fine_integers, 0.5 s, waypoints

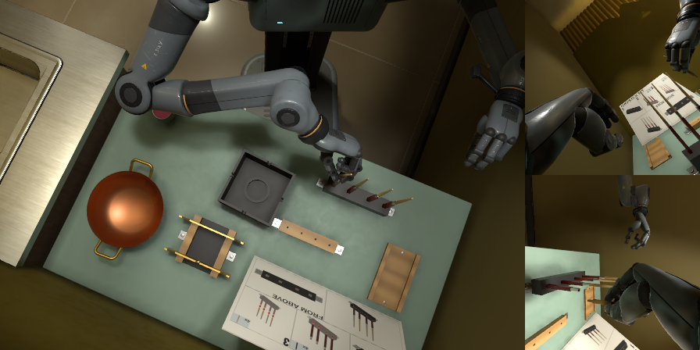R 444 58 235, 68 8 -73, -11 99 1, 0, tips 16 38 123, 24 55 126, 6 51 123, -14 42 56. L 405 354 233, 69 -32 -65, -59 27 -76, 20, tips 17 -28 123, 25 -66 125, 6 -65 125, -13 -40 67. Base. Camera 594 -114 1159, -16 0 -99, 0 100 0
44352,5754,23503,-1291,23870,619,0,1598,3820,12295,2418,5511,12564,560,5142,12313,-1352,4245,5634,40491,35361,23324,-13496,21058,-9753,2044,1656,-2823,12301,2519,-6561,12524,560,-6474,12480,-1310,-4015,6653,0,0,0

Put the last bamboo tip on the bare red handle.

43786,7207,21593,-2667,23525,1812,0,1833,5455,11679,2324,4307,12070,560,4812,12146,-1339,4242,5616,40503,35372,23310,-13501,21061,-9745,2060,1648,-2830,12302,2540,-6585,12515,560,-6482,12477,-1332,-4025,6605,17,0,-2
